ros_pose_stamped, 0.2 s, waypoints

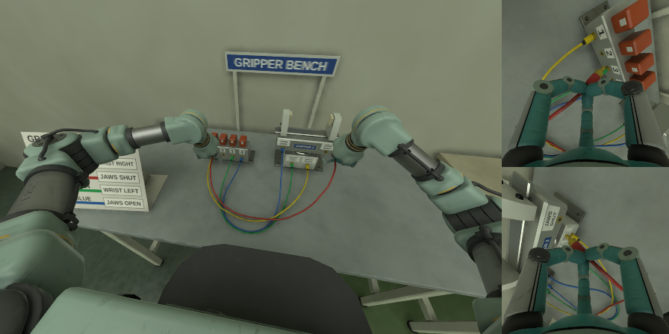R 586 -223 185, 47 -2 -88, -88 3 -47, 2, tips 0 -8 130, 9 2 134, -9 2 135. L 590 243 138, 47 2 -88, 88 2 47, 2, tips 0 9 130, 9 -2 134, -9 -1 134. Base. Camera 106 12 612, 68 10 -73, 15 -99 0
right_pose: {position: {x: 0.5865, y: -0.2235, z: 0.1851}, orientation: {x: -0.675, y: 0.698, z: -0.173, w: 0.167}}
right_gripper: {position: 0.0019}
right_thumb: {thumb_x: 0.0000, thumb_y: -0.0081, thumb_z: 0.1301}
right_index: {index_x: 0.0092, index_y: 0.0023, index_z: 0.1345}
right_middle: {middle_x: -0.0092, middle_y: 0.0017, middle_z: 0.1348}
left_pose: {position: {x: 0.5903, y: 0.2434, z: 0.1377}, orientation: {x: 0.679, y: 0.694, z: 0.173, w: 0.166}}
left_gripper: {position: 0.0017}
left_thumb: {thumb_x: 0.0000, thumb_y: 0.0088, thumb_z: 0.1302}
left_index: {index_x: 0.0087, index_y: -0.0016, index_z: 0.1344}
left_middle: {middle_x: -0.0089, middle_y: -0.0013, middle_z: 0.1344}
base: {forward: 0.0000, left: 0.0000, turn_left: 0.000}

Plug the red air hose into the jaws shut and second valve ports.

right_pose: {position: {x: 0.6031, y: -0.2236, z: 0.1466}, orientation: {x: -0.670, y: 0.682, z: -0.209, w: 0.206}}
right_gripper: {position: 0.0000}
right_thumb: {thumb_x: 0.0000, thumb_y: -0.0047, thumb_z: 0.1286}
right_index: {index_x: -0.0037, index_y: -0.0019, index_z: 0.1251}
right_middle: {middle_x: 0.0053, middle_y: -0.0028, middle_z: 0.1243}
left_pose: {position: {x: 0.6064, y: 0.2425, z: 0.0733}, orientation: {x: 0.675, y: 0.678, z: 0.207, w: 0.207}}
left_gripper: {position: 0.0000}
left_thumb: {thumb_x: 0.0000, thumb_y: 0.0046, thumb_z: 0.1277}
left_index: {index_x: -0.0074, index_y: 0.0043, index_z: 0.1223}
left_middle: {middle_x: 0.0071, middle_y: 0.0047, middle_z: 0.1224}
base: {forward: 0.0000, left: 0.0001, turn_left: 0.000}
